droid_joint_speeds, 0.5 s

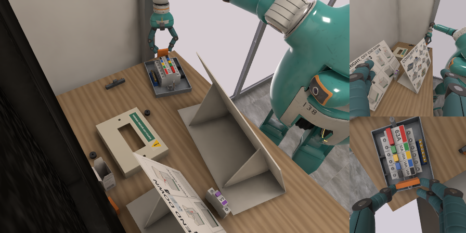R joints -45 55 63 103 -90 98 -156, 100 -631 99, 13 17 -98, 64 -77 -5, 39, tips 0 -29 145, 12 30 147, -12 25 146. L joints 69 49 -5 93 -60 91 -124, 452 117 413, -9 -91 -40, -100 10 0, 126, tips 0 75 145, 12 -74 147, -12 -74 147. Torso joints 470. Base. Camera 818 -150 739, -55 -30 -78, -55 83 7

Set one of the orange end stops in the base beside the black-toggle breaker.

[0.07, -0.06, -0.10, -0.12, 0.04, -0.05, -0.11, 0.83, 0.000, 0.002, 0.001, 0.000, -0.002, 0.000, 0.000, -0.003, 0.001, 0.00, 0.00, 0.00, 0.00, 0.00, 0.00, 0.00, 0.00, 0.000, 0.000, 0.000, 0.000, 0.000, 0.000, 0.000, 0.000, 0.000, 0.000, 0.000, 0.000, 0.000]
